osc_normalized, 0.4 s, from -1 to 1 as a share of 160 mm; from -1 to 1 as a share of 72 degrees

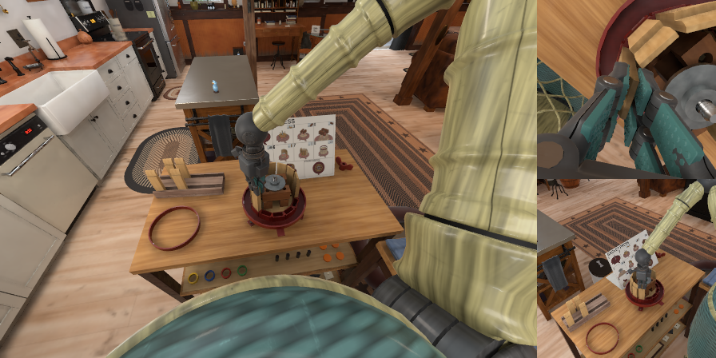R 554 -133 204, 1 -1 -100, 33 -94 1, 8. Base. Camera 126 -27 703, 65 -23 -72, -33 -94 0

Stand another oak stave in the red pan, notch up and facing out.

[-0.003, 0.000, -0.066, 0.007, -0.001, 0.000, 1.00, 0.000, 0.000, 0.000]
